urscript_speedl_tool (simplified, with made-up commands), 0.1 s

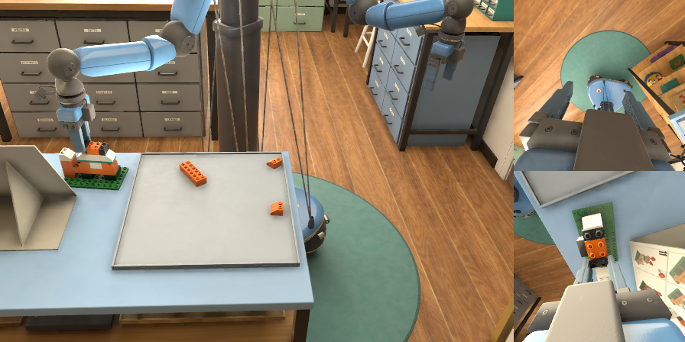R -444 725 1067, 0 100 -1, -7 -1 -100, 30. L 561 652 1331, 0 100 0, -74 0 -67, 94. Base. Camera 1698, 1 60 80, 100 -2 0

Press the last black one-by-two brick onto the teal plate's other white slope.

right: speedl(in_tool([0.000, 0.000, 0.000, 0.00, 0.00, 0.00]), a=5)
right: rq_move(255)
left: speedl(in_tool([0.000, 0.000, 0.000, 0.00, 0.00, 0.00]), a=5)
left: rq_move(0)
set_base([0.000, 0.000, 0.00])
